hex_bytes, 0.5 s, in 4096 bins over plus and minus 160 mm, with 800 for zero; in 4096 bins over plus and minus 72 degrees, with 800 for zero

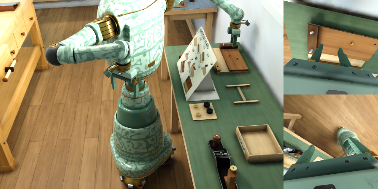R -113 859 1197, -1 100 1, -83 -1 56, 110. L 572 1056 1973, 0 100 0, 0 0 -100, 49. Base. Camera 1157, -3 59 80, 100 4 0

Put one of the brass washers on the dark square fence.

800800800800800800000806DBB6038027FF836946800800800
